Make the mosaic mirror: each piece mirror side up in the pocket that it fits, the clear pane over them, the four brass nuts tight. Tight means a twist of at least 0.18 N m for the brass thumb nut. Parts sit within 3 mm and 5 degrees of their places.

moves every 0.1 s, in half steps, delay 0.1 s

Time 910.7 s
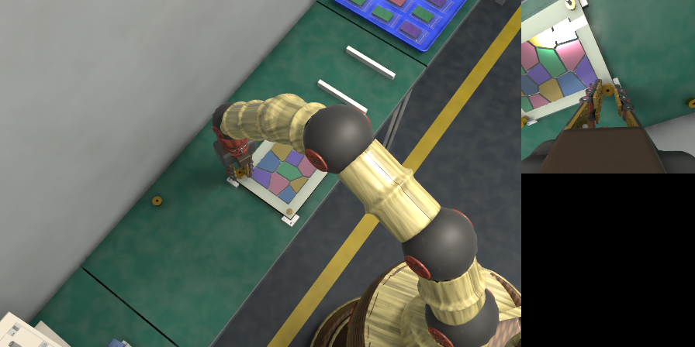C567 R475865404500600500415500447024e526717353

hold
R501498498500512500500
R501498498500530500500
R501498498500562500500
R501498498500592500500
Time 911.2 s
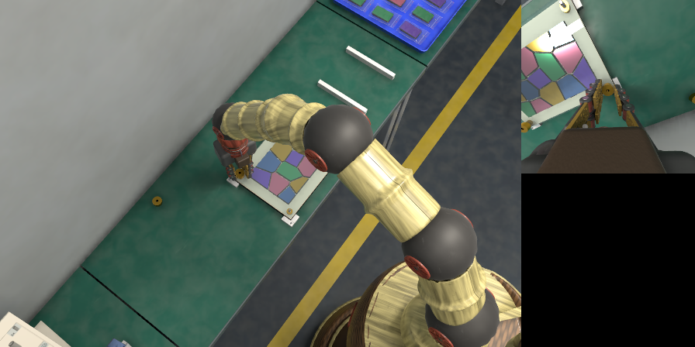C567 R475865403500600500410500456024e526718353

R501498498500606500500
R501498498500610500500
R501498498500610500500
R500498498500610498500
R500498500500610498500
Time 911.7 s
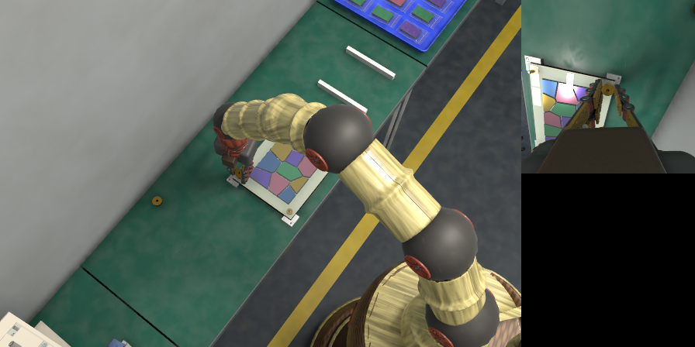C567 R475865404500600500408500538024e526718354

R502498500502610500500
R502498500502610500500
R502498500500608500500
R502498500500608500500
R502498500502610500500
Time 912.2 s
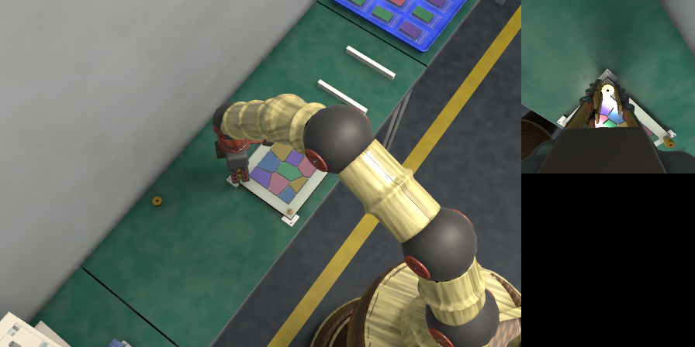C567 R475865404500600500495500600024e526718354

R502498500502610500500
R502498500500610500500
R502498500500610500500
R502498500502610500500
R502498500502610500500
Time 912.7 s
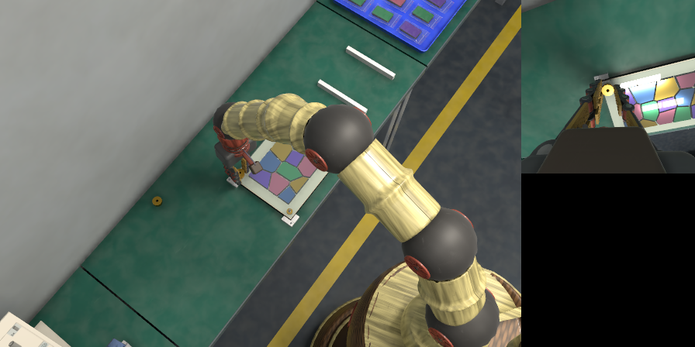C567 R475865404500600500583500556024e526718354

R502498500502610500500
R504498499500610498500
R504498499500608498500
R504498499501608498500
R503498497502610500500
